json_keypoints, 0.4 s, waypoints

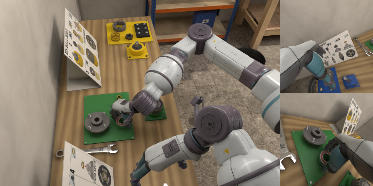R 718 -490 839, 1 -1 -100, 48 -88 2, 55, tips 21 17 153, 34 93 155, 8 93 154. L 705 -56 1178, 0 0 -100, -100 0 0, 119, tips 21 14 152, 30 -130 154, 6 -130 154. Base. Camera 857 223 1876, -20 -62 -76, -96 30 1
{"right": {"points": [717.3, -488.4, 958.8, 700.4, -457.0, 838.3, 736.3, -522.9, 839.4], "thumb": [20.9, 17.4, 153.3], "index": [34.1, 92.7, 154.6], "middle": [8.3, 93.0, 154.4]}, "left": {"points": [705.6, -56.2, 1298.2, 636.0, -56.2, 1178.3, 775.0, -56.1, 1178.2], "thumb": [21.5, 13.6, 151.9], "index": [29.9, -129.6, 153.6], "middle": [5.8, -130.2, 154.5]}, "base": [0.0, 0.0, 0.000]}

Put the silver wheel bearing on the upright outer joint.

{"right": {"points": [714.3, -488.1, 984.2, 700.7, -464.1, 863.6, 731.5, -516.2, 864.9], "thumb": [23.0, 45.8, 148.2], "index": [32.5, 78.2, 151.6], "middle": [8.1, 78.7, 150.4]}, "left": {"points": [705.6, -56.2, 1298.2, 636.0, -56.2, 1178.2, 775.0, -56.1, 1178.1]}, "base": [0.0, -0.2, 0.000]}
